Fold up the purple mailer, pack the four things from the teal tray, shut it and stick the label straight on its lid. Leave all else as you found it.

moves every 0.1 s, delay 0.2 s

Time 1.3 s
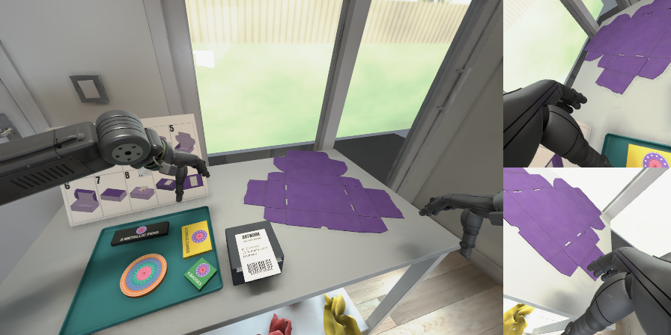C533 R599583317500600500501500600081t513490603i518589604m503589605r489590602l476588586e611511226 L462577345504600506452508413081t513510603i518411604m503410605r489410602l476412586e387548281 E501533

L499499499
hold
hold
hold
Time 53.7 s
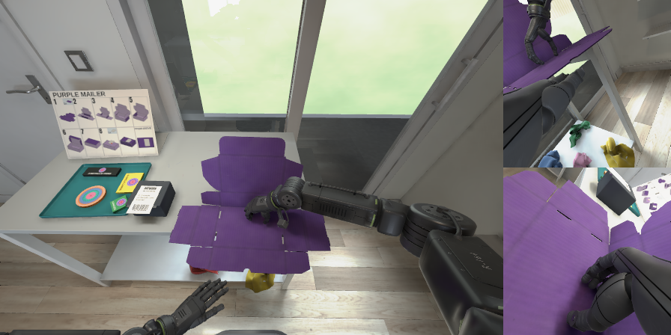C545 R505653336501600499405501532039t513513605i517565605m504566606r490566602l476568592e589591294 L471671271538592504444527422024t547413562i523380581m503372586r485377581l466397571e381593247 E500545

R500499499
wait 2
R500500499
R501503499
R501505499
hold
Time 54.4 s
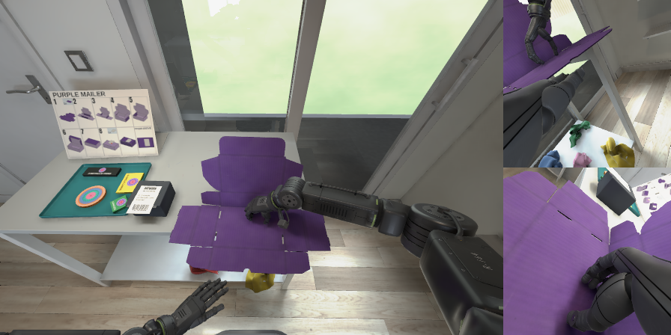C545 R506653336501600499405501532039t513513605i517565605m504566606r490566602l476568592e590591294 L471671271538592504444527422024t547413562i523380581m503372586r485377580l466397571e381593247 E500545

hold
hold
R501504499 L505499512500498499500
R501506499 L510498524501496498500
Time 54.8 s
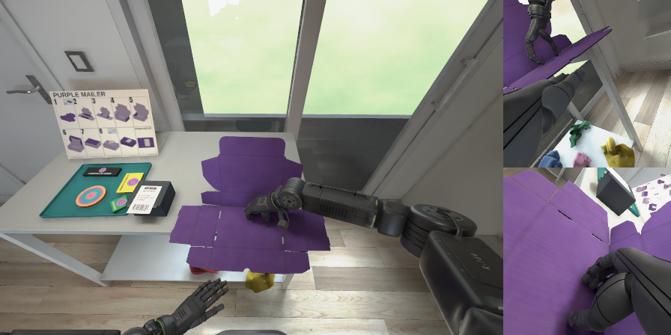C545 R505653337501600500405501532039t513513605i517565605m504565605r490566602l476568592e590592294 L471671271538592504444527422024t547413562i523380581m503372586r485377580l466397571e381593248 E500545

R501508499i501501500 L513495532502495497500
R501509499 L514491530502494497500
R502510499m499501501 L511485521502494496500
R502511499i500502501m499502501 L509478512502494496500m500499499
